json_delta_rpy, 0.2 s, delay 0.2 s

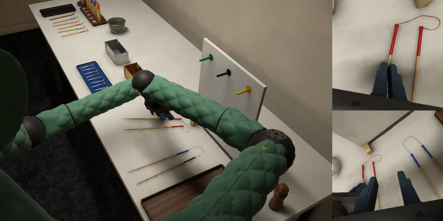R 848 71 174, 40 -29 -87, -79 -59 -17, 36. L 966 163 17, 18 -32 -93, -88 -47 0, 5. Camera -23 -352 1044, 67 34 -66, 46 -89 2

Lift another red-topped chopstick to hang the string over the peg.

{"right": {"position": {"x": 23.5, "y": 18.0, "z": -28.8}, "rotation": {"roll": 0.2, "pitch": 2.7, "yaw": -0.6}, "grip": 0.30}, "left": {"position": {"x": 21.4, "y": 14.5, "z": 8.5}, "rotation": {"roll": -1.3, "pitch": -0.1, "yaw": -7.7}, "grip": 0.00}}
